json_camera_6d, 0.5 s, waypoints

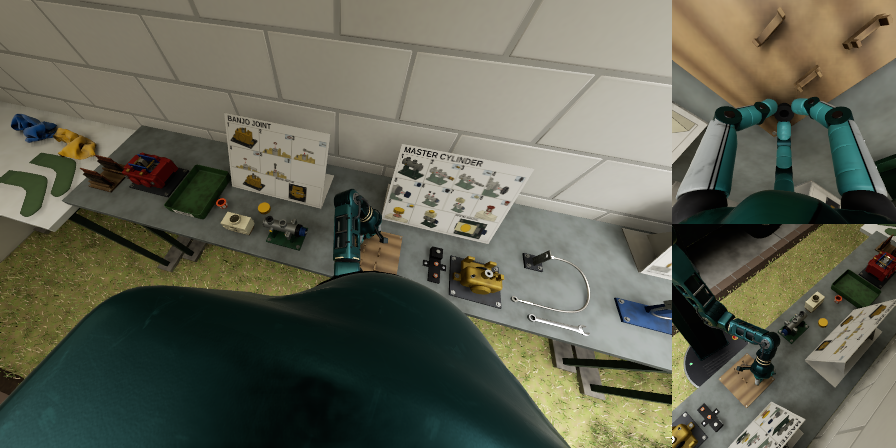R 106 45 861, 0 49 87, -100 4 -2, 21, tips 0 -18 153, 17 10 153, -17 10 153. Base. Camera 801, 0 -49 -87
{"arm": {"position": [0.106, 0.045, 0.861], "rotation": [0.047, 0.872, -0.488, -0.999, 0.043, -0.020], "gripper": 0.021, "thumb": [0.000, -0.018, 0.153], "index": [0.017, 0.010, 0.153], "middle": [-0.017, 0.010, 0.153]}, "base": [0.000, 0.000, 0.000]}

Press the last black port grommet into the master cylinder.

{"arm": {"position": [0.106, 0.040, 0.853], "rotation": [0.047, 0.871, -0.488, -0.999, 0.043, -0.020], "gripper": 0.003, "thumb": [0.000, -0.013, 0.151], "index": [0.009, 0.005, 0.150], "middle": [-0.010, 0.006, 0.150]}, "base": [0.000, 0.000, 0.000]}
